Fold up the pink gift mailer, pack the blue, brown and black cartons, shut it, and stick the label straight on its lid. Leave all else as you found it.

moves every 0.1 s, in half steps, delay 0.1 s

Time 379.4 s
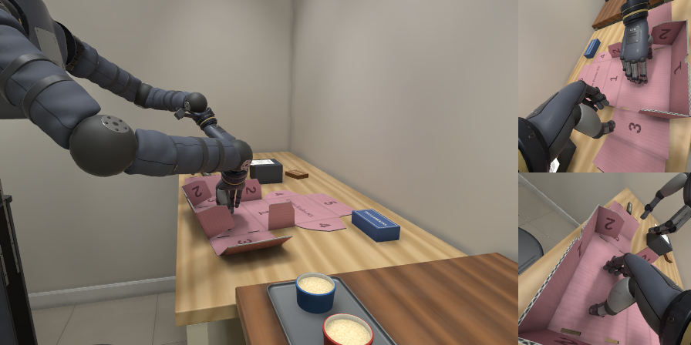C514 R477584461500600501473499596080t515499624i521594625m504594625r487595622l472596606e441520376 L472559506500600500415500553029t515475624i521431625m504431625r488430622l472428609e394504572

L539504503500536500500t500501500i500499500m500499500
L541502503500536500500
L541502503499536502500
L539504503499536502500e538492475
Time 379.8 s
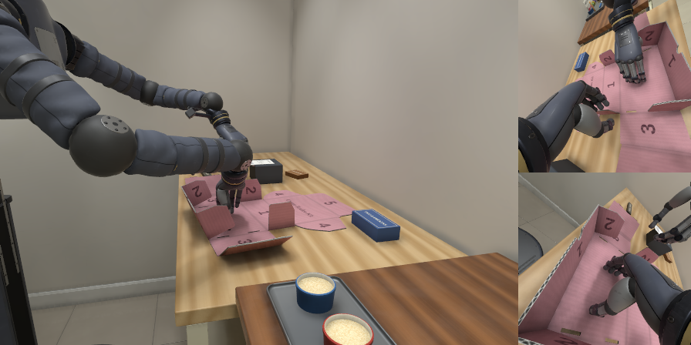C514 R477584461500600501473499596080t515499624i521595625m504594625r487595622l472596606e441520376 L480558506500600500432500574028t515474624i521431625m504431625r488430622l472428609e401502568

L539504503500536500500
L539504503500536500500
Rm499505501 L539504503500536500500
Rt496509500 L537506502500536500500
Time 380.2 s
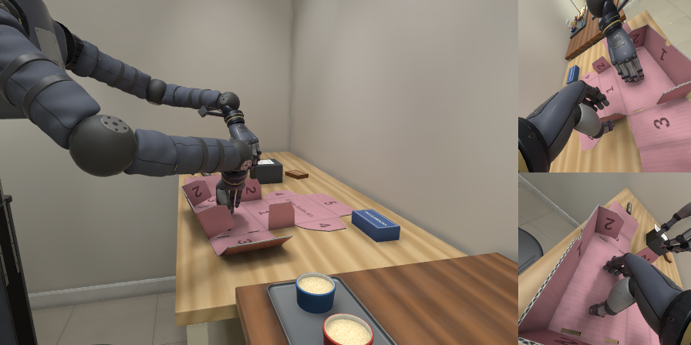C514 R477584461500600501473499596080t515499624i521595625m504594625r487595622l472596606e441520376 L487558507499600500454500589029t515475624i521431625m504431625r488430622l472428609e409501561

L524522498500532500500
L510536495500526500500
L503530497500516500500
hold
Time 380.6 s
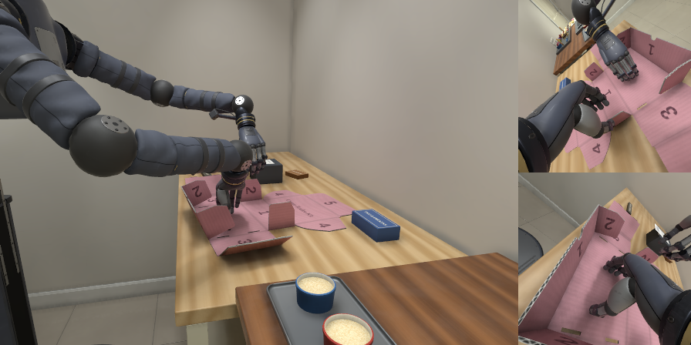C514 R477584461500600501473499596080t515499624i521594625m504595625r487595622l472596606e441520376 L490563505500600500474500597029t515475624i521431625m504431625r488430622l472428609e414503554

hold
Rt496509501
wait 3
L505506504
hold
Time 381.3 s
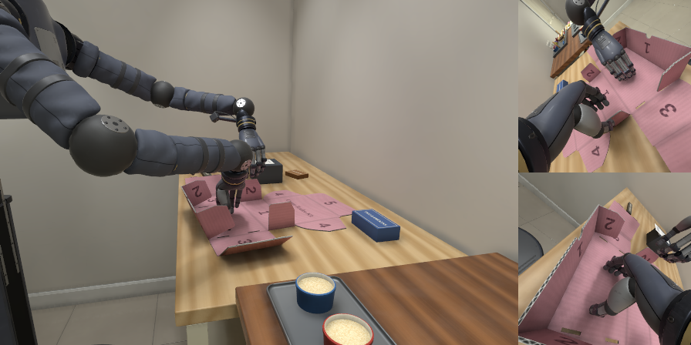C514 R477584461500600501473499596080t515499624i521595625m504595625r487595622l472596606e441520376 L490563505500600500475500597029t515475624i521431625m504431625r488430622l472428609e414503554

Rm499504502
hold
hold
R510530497497494501500 L507518504498500506500t500497500i500504500m500505500r500505500l501505500
R518530496497488501500 L506534508494500511500
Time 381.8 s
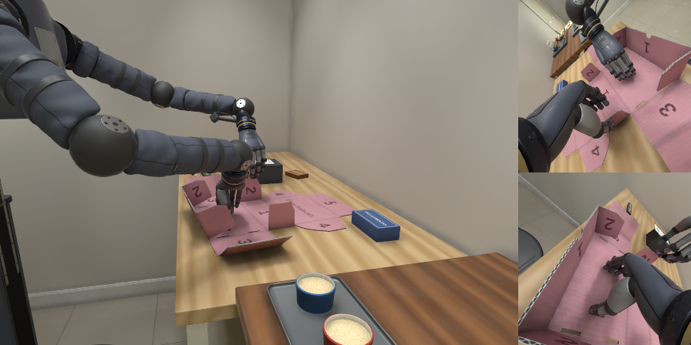C514 R477584461500600501472498596080t516500624i521594625m504595625r487595622l472596606e442520377 L490564506499600500475500597028t515474624i521431625m504432625r488431622l472429609e415504553

R518532498 L507544504t500497500i500504500m500505500r500505500l500505500
Rt492507500 L508544501499500504500t500497500i500504500m500505500r500505500l500505500
Rt491506500 L510532495i500504500m500505500r500505500l500505500
R506532494m498501501 L508520494t500497500i500505500m500505500r500505500l500505500
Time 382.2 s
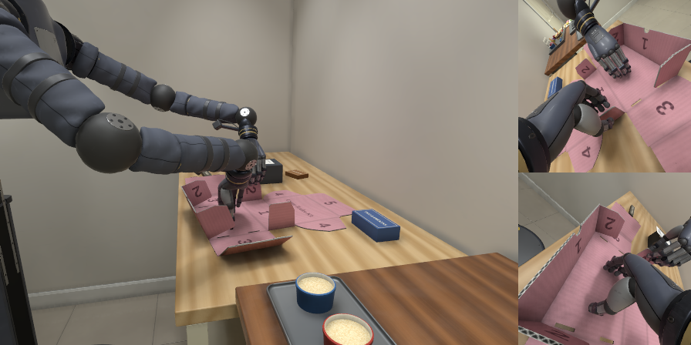C514 R478584461500600501468499595078t517502625i521595625m505597626r487595622l472596606e443519379 L490571506495600498475501597018t515471624i521437625m504439625r488438622l472436609e416507549

Rt492504500m498500501 L506512496t500497500i500505500m500505500r500505500l500505500
Rt493503500 Lt500497500i500505500m500505500r500505500l500505500
Rt494502500m497499501 Lt499497500i500505500m500505500r500505500l500506500
Rt495501500m497498501 L508504501500500500500t499497500i500505500m500505500r500506500l500506500
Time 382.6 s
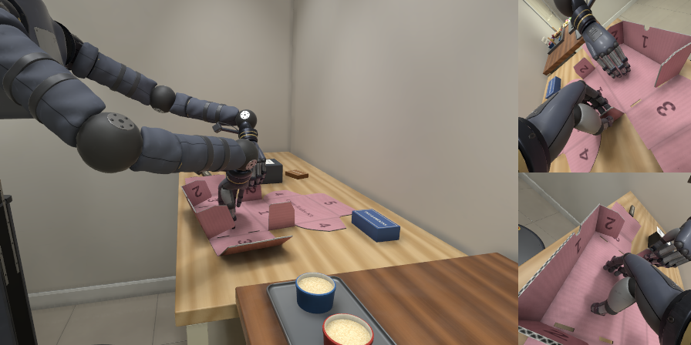C514 R479584461500600501468499595077t512503625i521595625m505597626r487595622l472596606e443519379 L490572505495600498475501597008t515467624i521443625m504445625r488444622l472443609e416507548

Rt497500500m497498500 L503502499503500491500t500496500i500505500m500505500
Rt498500500 L495500496508500482500t500496501i500505500e471498541
Rt499499500m498497500 L485500495511500474500t500496501
Rt500499500m498497501 L482500492514500467500t500499500i500501500r500502500l500502500
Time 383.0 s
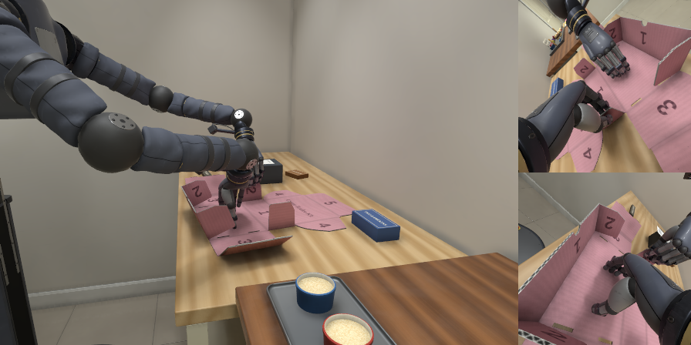C514 R479584462500600501468500595078t512502625i521595625m503596625r487595622l472596606e443519379 L488572505508600503475499597001t515465625i521448626m504449626r488449622l472447609e411507555

Rt500499500 L479502488514500465500t502484493i499509496m500504497r500504500l500504500
Rt501498500 L479502488514500465500t505469484i498517492m501509495
Rm499497501 L480504489514500465500t506460477i498522488m501511494
R502530488499500504500t501498500 L479506488514500465500t506462478i497522488m501511494r501506497
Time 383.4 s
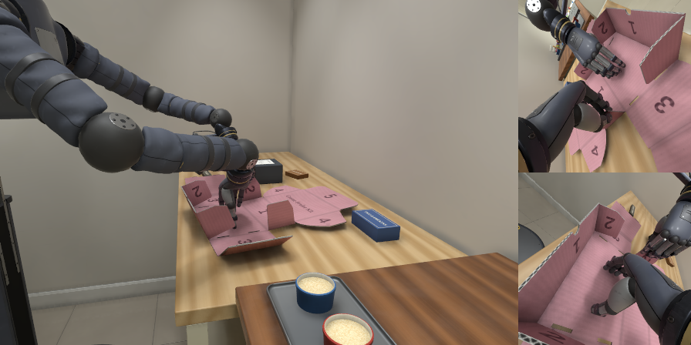C514 R479584462500600501468499595078t513501624i521594625m503595625r487595622l472596606e443519380 L484571503534593514474495596000t516461624i523449625m505450625r487452622l472451609e401508564

Rt501497500 L477508488514500465500t505462478i495523488m500512494r501507496
Rt502497500m500497502 L477510488514500465500i497523488
L477512488514500465500
Rt502497500m500497502 L479512488514500467500
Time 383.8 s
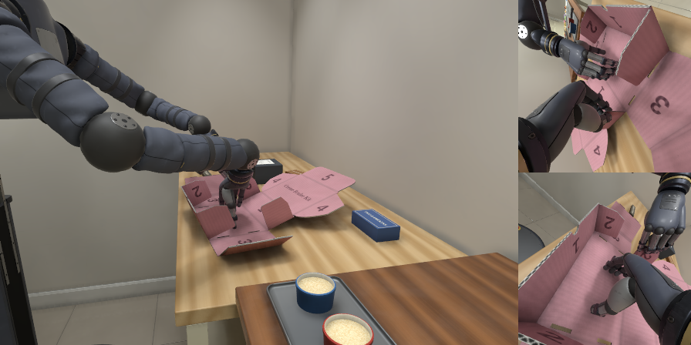C514 R479584462500600501467499595079t513501625i521595625m503595625r487595622l472596606e443519380 L480572501558579522473493596000t514462624i521449625m502451625r487453622l472451609e392514567

Rt502496500 L488510492509500480500
Rm500497501 L497506497
Rt503496499
L503504499502498501500
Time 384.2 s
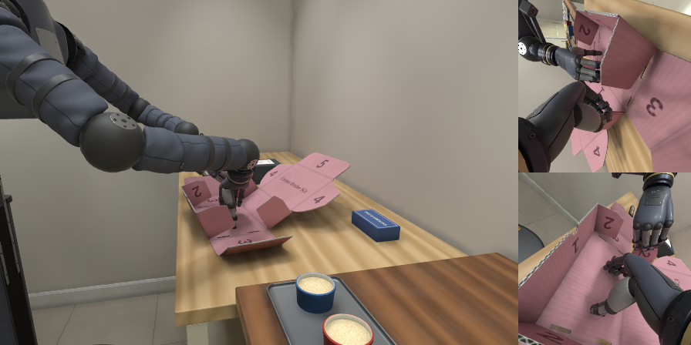C514 R479584462500600501467499595079t514500625i521595625m504594625r487595622l472596606e443519380 L479572501565572525472492596000t515462624i521449625m502451625r487453621l472451609e387518566

hold
Rt503496500
Lt506464480i498521489m503510494r502505498
L495508496499500504500t504471486i498517492m503508495r502504498
Rt504495500 L487514494497500508500t503477490i499514494m503506497
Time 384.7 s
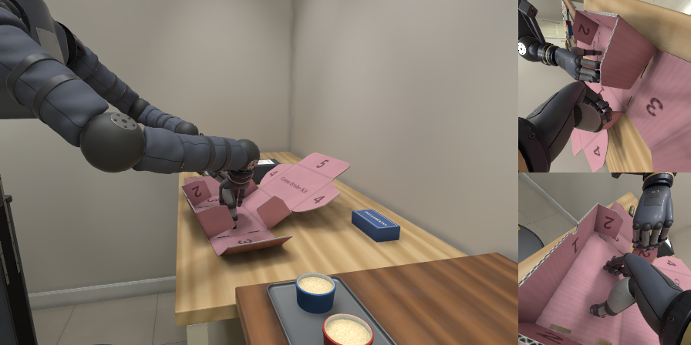C514 R479584462500600501467499594079t514500624i521595625m504594625r487595622l472596606e443519380 L479573501565572525472492596000t514462624i521449625m502451625r487453622l472451609e387518566

L484518492495498515500t503480492i499512495r501503499
L482524492492498525500t502482494i498511496m501504498r500501499
L484528492490498530500t503483494i496510496m500503499
L485532495490500535500t504485495i498508497
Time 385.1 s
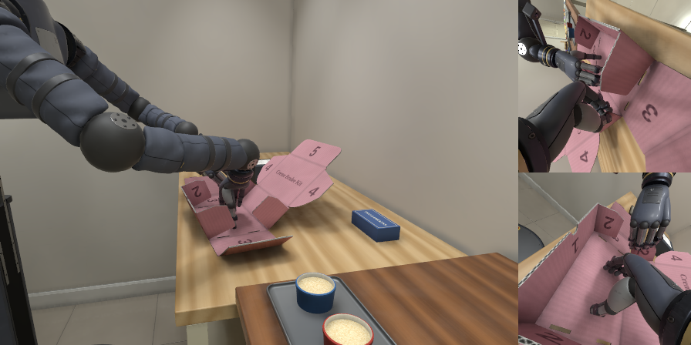C514 R479584462500600501467499594079t514500625i521595625m504594625r487595622l472596606e443519380 L475575499557579521473494596000t512463624i521451625m505451625r488452622l472451609e389515567

L489532496490500537500t506486495i499504498
Rt505495500 L494528498488498536500t506488496i500502499m500505497r500502499
L498526499488498536500i500503499m500506497
Rt505494499 L506518500488500530500t503490497m500502498r500497500l500496500
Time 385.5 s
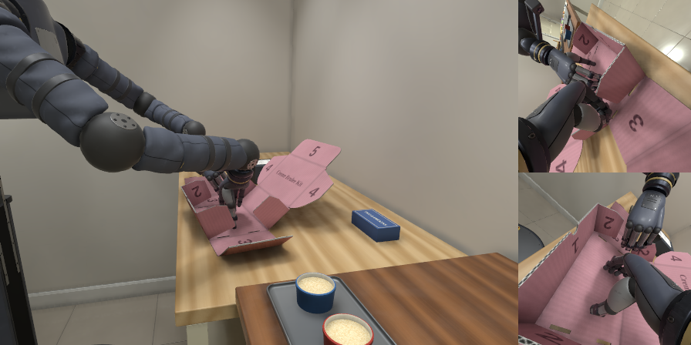C514 R479584462500600501467499594079t514500625i521595625m504594625r487595622l472596606e443519380 L471580498536592514474495596000t513459623i521452625m504452625r488453621l472451609e395511566

L506516500492500518500t503491497
Rt502499500i500498500m500499500 L504512499497500508500m501501499
Rt500507501i500495500m500498500 Li500504498
Rt500509501
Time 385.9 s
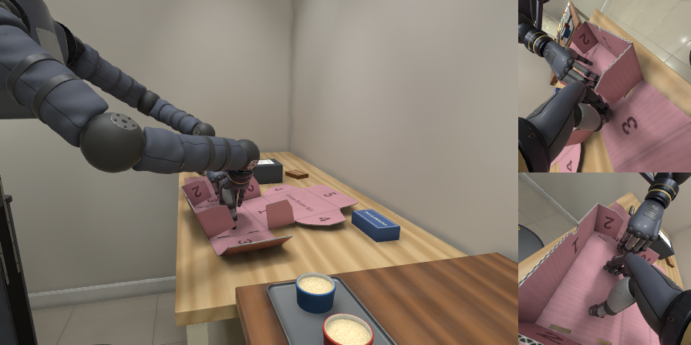C514 R479584462500600501467499595081t515498624i521593625m504595625r487595622l472596606e443519380 L471583498526596510475497597000t513459623i521452625m504451625r488450621l472447609e397511565

Rt500506501i500498501 L504504499m500502499
R500530487t500505501i500499501m500497501 Lt502499500i499500500m499500500r500499501
Rt500503500i500500501m500497501
Ri500499500 Li500501500
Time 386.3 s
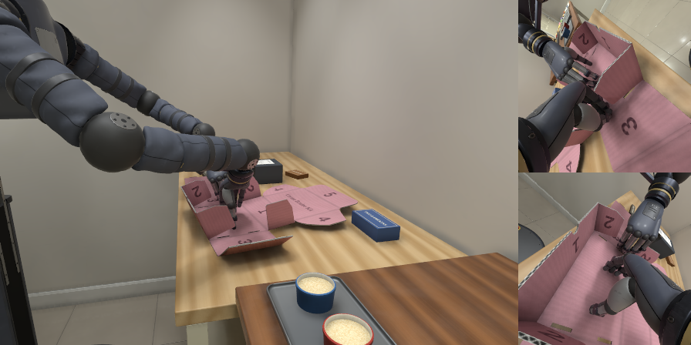C514 R479584462500600500468499595079t515500625i521593626m504596625r487595622l472596606e443519380 L471583498526596510475497597000t513460623i521451625m504450625r488450621l472447609e397511565

Rt500507501i500497500m500496501 L505502498
L503502497
Rt500505501i500498500 Lm501501500
Rt500504500i500499500
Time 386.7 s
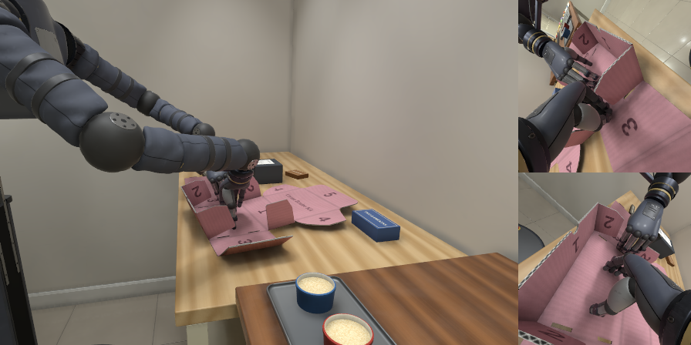C514 R479584462500600500468499595079t515500625i521592626m504596625r487595622l472596606e443519380 L471583497526596510474497597000t513460623i521451625m504450625r488449622l472447609e397511565

Rt500505500
hold
Rt500503501m500497501 L508496503499500504500t502499500i500499500m500499500r500499500l500499500
Ri499500500 L515486505497500509500t502506500i500491501m499491500r500492500l499493500
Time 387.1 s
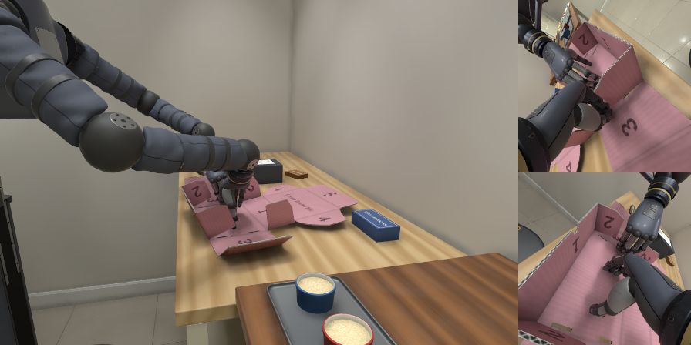C514 R479584462500600501468499595079t515500624i521592626m504596625r487595622l472596606e443519380 L471582497525596510475497597000t513460624i521451625m504450625r488449622l472447609e398511565

Rt500502501i500501500m500498501 L525478508495500513500t502513501i500483501m500486501r500486500l501489500
Rt500501500 L528474512494500517500t501514501i500480501m500484500r500482500l500486500
Rt500503500i500499500m500497501 L529470514494498519500i500487500m500488500r500488500
Rt500506500i500498500 L533466514493498521500t500505500l500492500
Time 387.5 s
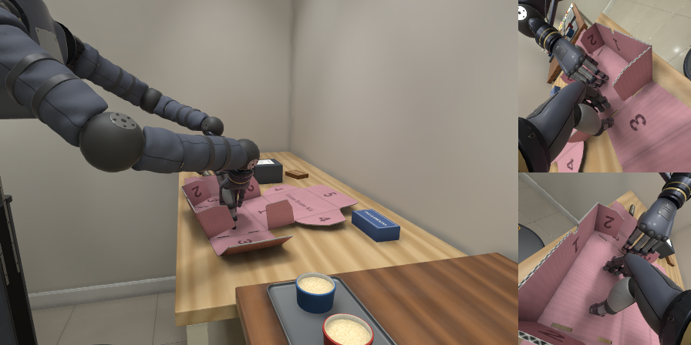C514 R479584462500600501468499595079t515500625i521593626m504596625r487595622l472596606e443519380 L475576500514599506474498597026t515474625i521432626m504433625r488432622l472433609e402508563

Rt500505500 L535472514494500517500i500499499
Rt500504501i500499500 L539482515
Rt500503501m500497501 L542494514e522490484
Rt500502501i500501500 L545496515e523490482
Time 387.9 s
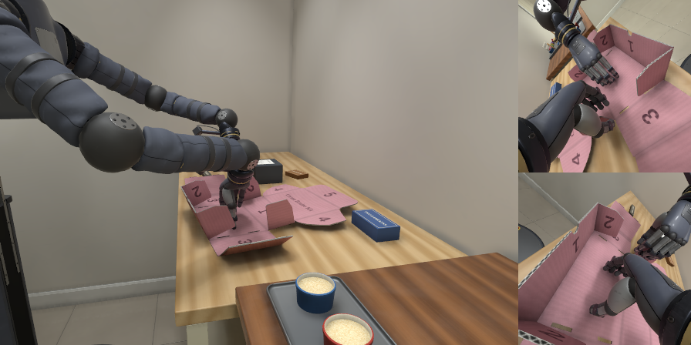C514 R479584462500600501468499595079t515500624i521592625m504596625r487595622l472596606e443519380 L482572503507600503474499597030t515476624i521431625m504431626r488430622l472429609e407506560

Rm500498501 L534498512499500502500e518494485
L520500505
Rt500501500 L508502501500500500500
Rt500502500
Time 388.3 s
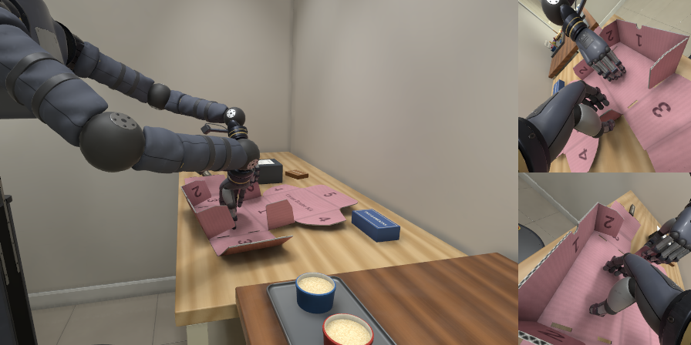C514 R479584462500600500468499595079t515500625i521593626m504596625r487595622l472596606e443519380 L486571504507600502474499597030t515476624i521431625m504431626r488430622l472428609e410505558

Rt500503500i500499500m500497501
L509506503t500494500i500504500m500506500r500505500l500505500
Rt500502500i500501500m500498501 L519510506
L521510505i500504500m500506500r500505500l500505500
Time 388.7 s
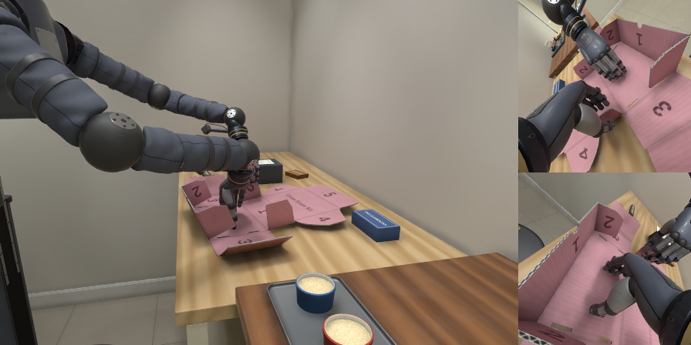C514 R479584462500600501468499595079t515500624i521593625m504596625r487595622l472596606e443519380 L487571505507600503474499597022t515472624i521433625m504435626r488434622l472432610e411505557

Rt500501501 L518506504t500496500i500505500m500506500r500505500l500506500
L515502501t500496500m500506500r500505500l500506500
L511502498t500496500i500505500m500506500r500505500l500506500
Rt500501500 Lt500496500i500505500m500506500r500505500l500506500
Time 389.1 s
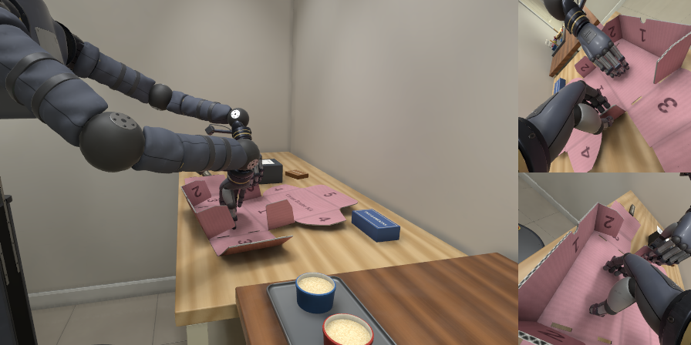C514 R479584462500600500468500595079t515500625i521593626m504596625r487595622l472596606e443519380 L489572505507600502474499597011t515467624i521439625m504442626r488440622l472439610e412506555

Rt500505500i500498500m500497501 Lt500496500i500505500m500506500r500505500l500506500
Rt500508500i500497500 Lt500495500i500505500m500506500r500505500l501506500
Rt500507501 Lt500495500i500505500r500506500
Rt500505501i500499501 L503504499501500498500t500495500i500505500
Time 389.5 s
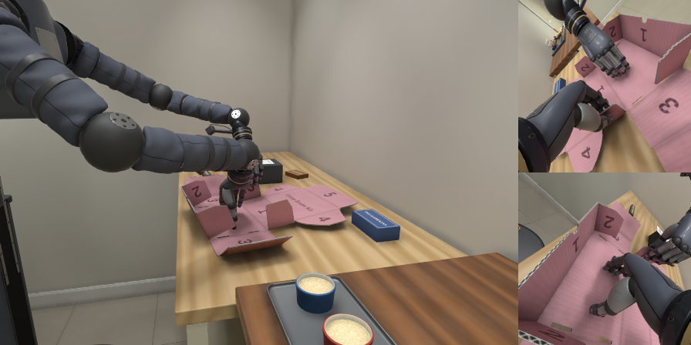C514 R479584462500600501468499595079t515500624i521592625m504596625r487595622l472596606e443519380 L489572505507600503474499597001t515463625i521445626m504448626r487446622l473446610e412506555

Rt500504501 L501502498504500495500t500498499i500503500m500502499r500505500l500503500
Rt500502500m500497501 L495502496506500487500t501483493i499507496m501507496r500505500l500504500
Rt500503500 L489502494509500480500t504469484i498515492m501511494
Rt500507500i500498499m500496500 L485502493511500474500t506459476i498520489m501513492r501506497
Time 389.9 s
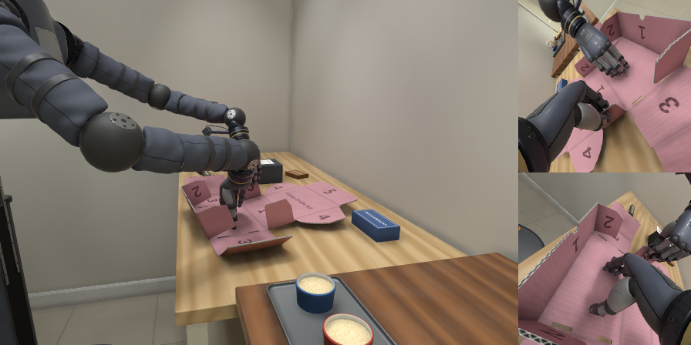C514 R479584461499600501468499595079t515500624i521592626m504596625r487595622l472596606e443519380 L488571504516598507474497597000t515460624i520447625m504449626r487450623l473450610e409505559

Rt500506501 L482500492512500470500t506461477r502508496
Rt500504501i500499500 L480502491513500468500m501514492
Rt500503501i500500501m500497501 L479504488514500467500
Ri500501500 L477506488514500465500r501507496
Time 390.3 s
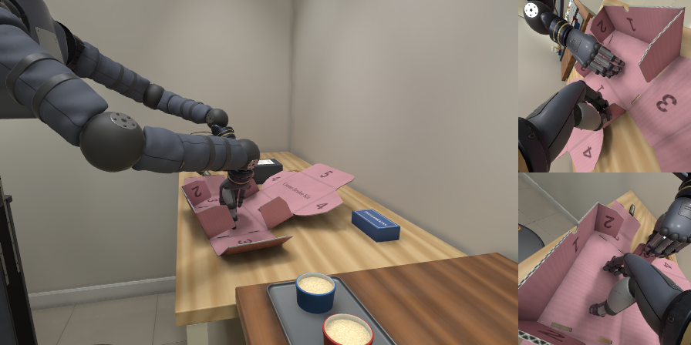C514 R479584462499600501468499595079t515500625i521592626m504596625r487595622l472596606e443519380 L484571503539591516474494596000t516460624i521447625m503449625r488451622l473450610e401506565

Rt500502500 L477508488514500465500
L478510490514500465500
L478512490514498465500
Rt500501500 L484512492510498472500
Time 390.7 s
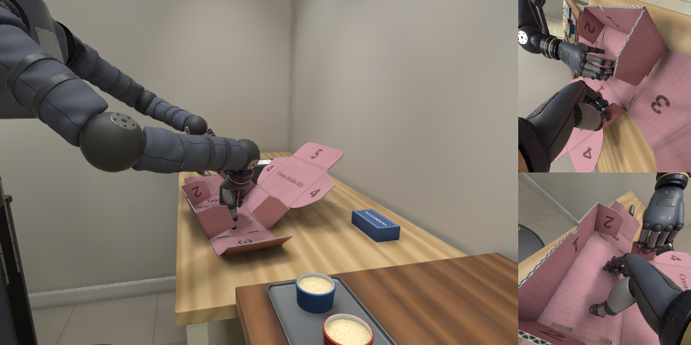C514 R479584462499600501468499595079t515500624i521592625m504596624r487595622l472596606e443519380 L480571501561575525472492596000t515460624i521447625m502449625r487451622l473450610e391514567

L493508496505498485500
Rm500498501
Ri500502500
hold
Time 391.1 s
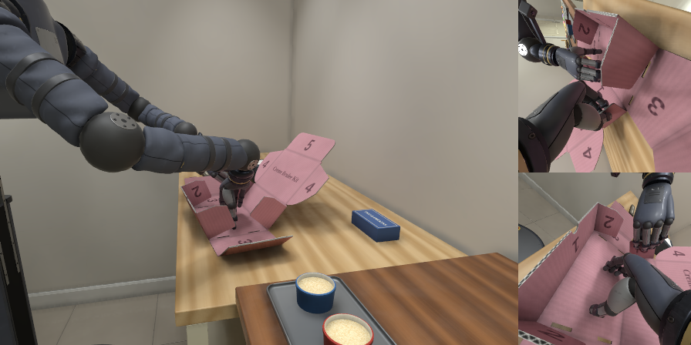C514 R479584462499600501468499595079t515500624i521592625m504596624r487595622l472596606e443519380 L479572501566570526471491595000t515460624i521447625m502449625r487451622l473450610e388517566

L498506499499500502500t504466482i498517492m503512494
L491510497498500506500t503469484i499515493m503511494r502506497
L485514493496498511500t503471486i498514494m502510495
L482518492493498521500t502472486i495513494m501509495r501504498
L480524491490500530500t502473487i494512494m500508496r500503498
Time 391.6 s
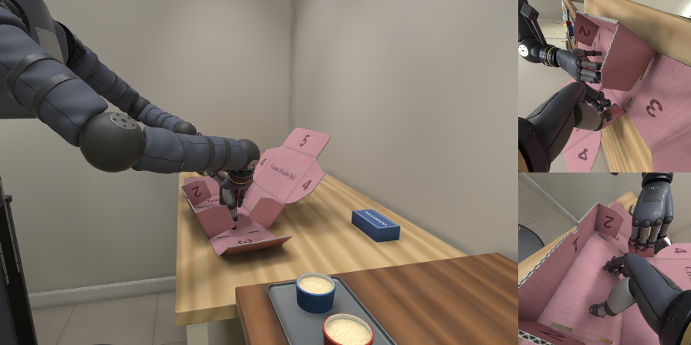C514 R479584462500600501468499595080t515500624i521593625m504596624r487595622l472596606e443519380 L477572500564573525472492596000t515461624i525448625m504450625r488452621l473450610e388516567

L481528494488500536500t504473488
L485528495485498537500t505474488i498512495
L489528496485498537500t506474489i499511495r501503499
L494528498487500538500t506475489m500508496
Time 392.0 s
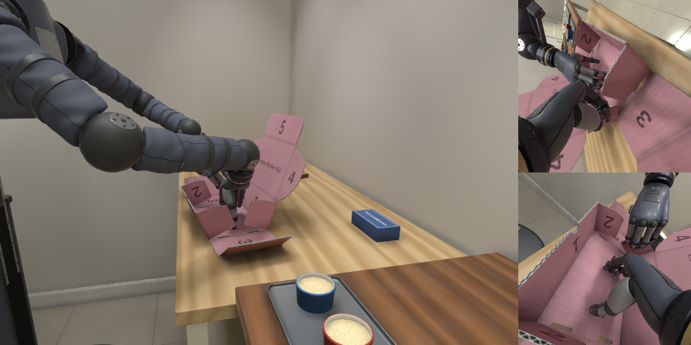C514 R479584462500600501468499595080t515500624i521593625m504596624r487595622l472596606e443519380 L472576498546587518473495596000t513461624i521447625m505449625r487451621l473450610e394510568

L497528501488500536500t506475489i499511495
L499524502490498528500
L501520503t506476489
hold
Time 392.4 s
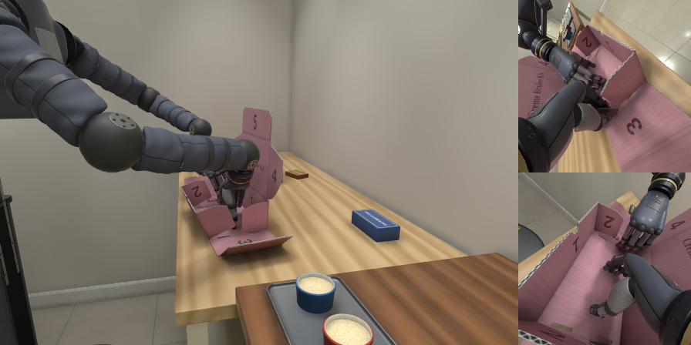C514 R479584462500600501468499595080t515500624i521593625m504596624r487595622l472596606e443519380 L470579497528595511474497597000t514460624i521447625m504449625r488451621l473450610e398508566

L503514503
hold
hold
hold
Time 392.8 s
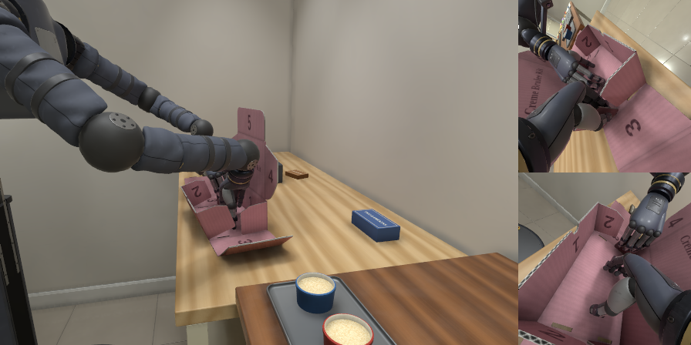C514 R479584462500600501468499595080t515500624i521593625m504596624r487595622l472596606e443519380 L470580497528596510474497597000t515460624i521447625m504449625r488451621l473450610e398508566

R498488489
R496444488
R495408490t500499500 L502510505501500504500
R486400485 L500510506
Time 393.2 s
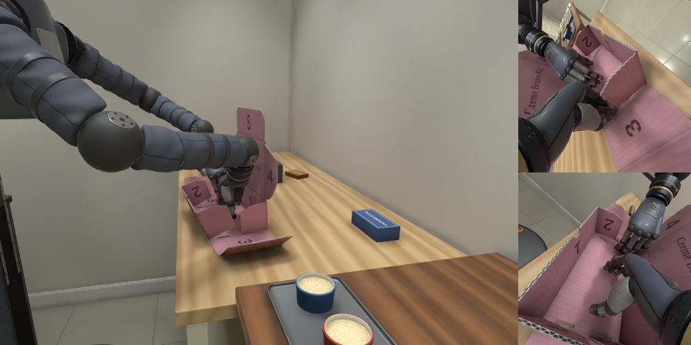C514 R479576460499600500468499595078t515501624i521594625m504594625r487595622l472596606e444516375 L471580496527596510474497597000t516460624i521446625m504450625r488452621l473450610e398508566

R479414480502508501500
R482430479502518501500
R487460481504526501500
R494484485504532499500e483490456
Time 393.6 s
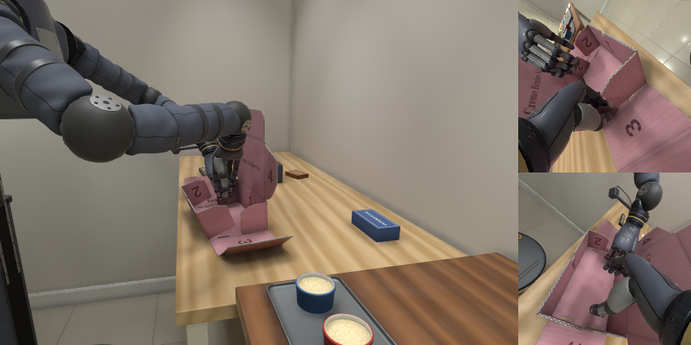C514 R475559456499600501476498597079t515500624i521594625m504594625r487595622l472596606e442512364 L471580497527596510475497597000t516460624i521446625m504449625r488452621l473450610e398508566

R497498490504536499500 Le504496499
R499498491504536499500
R499500491504534499500
R499498491504534499500 Lt503477490i499513494r500502499
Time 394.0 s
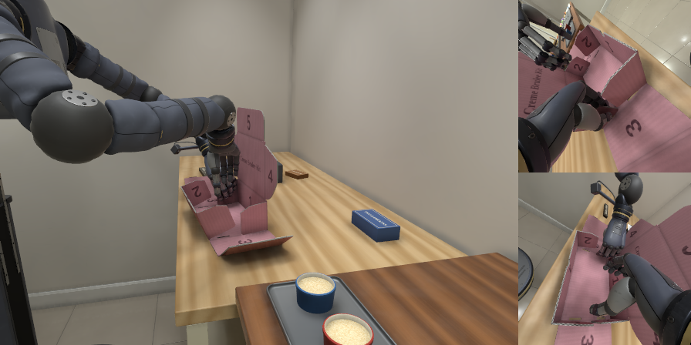C514 R474558453501600505502495600079t515500624i521594625m504594625r487595622l472596606e438511356 L471580497527596510474497597000t516460624i521446625m504449625r488452621l473450610e399507566

R497500490504534499500
R497498490504536499500
R497498490504536499500
R499498491504534499500
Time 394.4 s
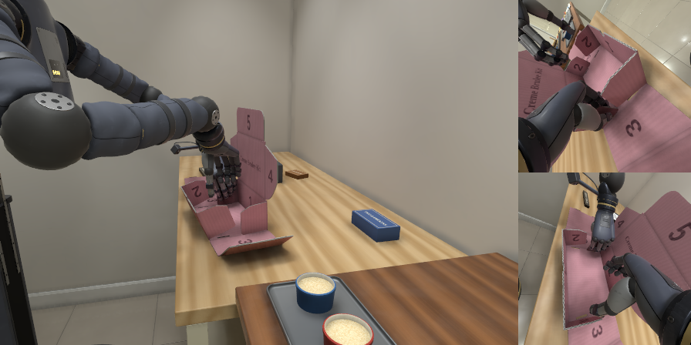C514 R473557451503600508528492596079t515500624i521594625m504594625r487595622l472596606e433512351 L471580497527596510474497597000t516460624i521446625m504449625r487452621l473450610e399507566

R498498493504534499500
R496500492504536499500
R497498490504536499500
R499498491503532499500
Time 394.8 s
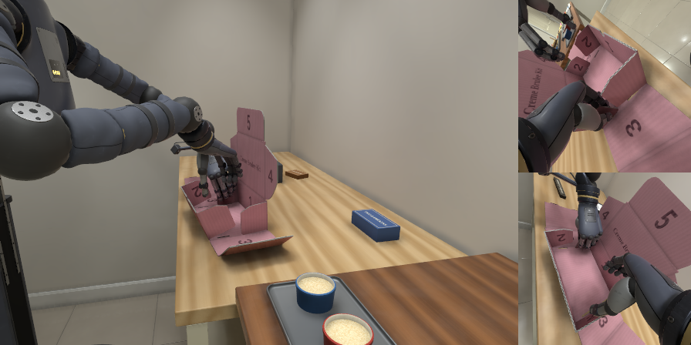C514 R473557449506599510551488585079t515500624i521594625m504594625r487595622l472596606e428515349 L471580497527596510474497597000t516460624i521446625m504449625r487452621l473450610e399507566

R499500496502520501500
R500502500
hold
hold
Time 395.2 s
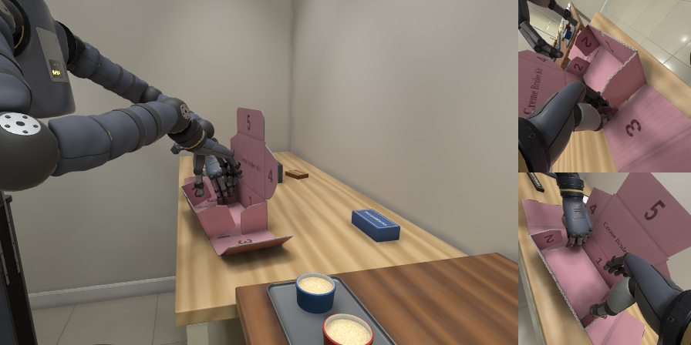C514 R472556448507599511561487578079t515500624i521594625m504594625r487595622l472596606e426517349 L471580497527596510474497597000t516460624i521446625m504449625r487452621l473450610e399507566

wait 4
Rt500498500i500503499
Rt500490499i500512496m500507498r500502499
Rt498478494i500524490m500519493r500512496l500506497
Rt498471487i500528486m500529487r500520493l500513493
R502502501t500475485i500522488m500528486r500529486l498524482
